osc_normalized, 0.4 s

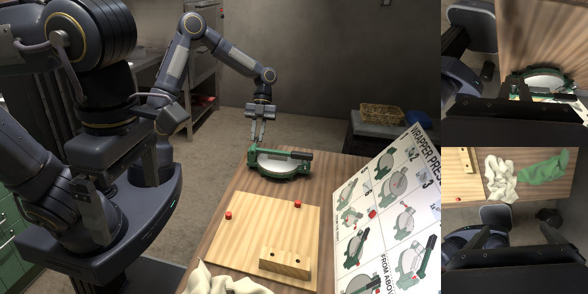R 326 -299 297, 0 0 -100, 0 -100 0, 110. L 379 357 75, 3 -57 -82, 100 5 0, 17. Base. Camera 544 -548 562, -28 82 -50, 95 31 -1

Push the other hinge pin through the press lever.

[0.000, 0.000, 0.000, 0.000, 0.000, 0.000, -1.00, 0.013, -0.203, -0.001, 0.000, 0.000, 0.000, 1.00, 0.000, 0.000, 0.000]
